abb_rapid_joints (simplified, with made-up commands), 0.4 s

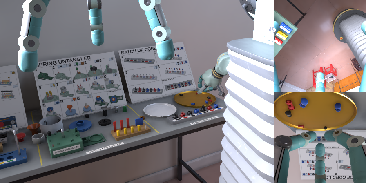R joints -38 1 59 122 30 -70 -8, 53 -620 88, 19 -68 -71, 93 -11 36, 18, tips 0 -17 146, 15 8 146, -15 8 146. L joints 122 37 -109 80 -105 118 -90, 538 261 496, 0 0 -100, 0 -100 0, 142, tips 0 82 147, 71 -41 147, -71 -41 147. Torso joints 471. Base. Camera 536 581 553, -12 -93 -34, -99 15 -5
T_ROB_R: MoveAbsJ [-38.4,0.9,58.7,121.9,29.9,-69.7,-8.2], v10, fine, tool0;
T_ROB_R: g_MoveTo 18.3;
T_ROB_R: Set_thumb [0.0,-16.9,146.2];
T_ROB_R: Set_index [15.1,8.5,146.5];
T_ROB_R: Set_middle [-15.0,8.3,146.4];
T_ROB_L: MoveAbsJ [122.4,37.1,-109.2,79.6,-105.2,118.2,-90.5], v10, fine, tool0;
T_ROB_L: g_MoveTo 142.1;
T_ROB_L: Set_thumb [0.0,82.0,146.6];
T_ROB_L: Set_index [71.1,-41.1,146.5];
T_ROB_L: Set_middle [-71.1,-41.0,146.5];
Set_torso [470.6];
Set_base [0.0,0.0,0.0];

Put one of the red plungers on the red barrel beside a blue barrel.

T_ROB_R: MoveAbsJ [-24.0,11.3,76.1,111.0,54.8,-102.2,33.7], v200, fine, tool0;
T_ROB_R: g_MoveTo 18.0;
T_ROB_R: Set_thumb [0.0,-16.4,146.2];
T_ROB_R: Set_index [15.8,8.6,146.5];
T_ROB_R: Set_middle [-14.9,8.3,146.4];
T_ROB_L: MoveAbsJ [122.4,37.1,-109.2,79.6,-105.2,118.2,-90.4], v10, fine, tool0;
Set_base [-0.1,0.0,0.0];
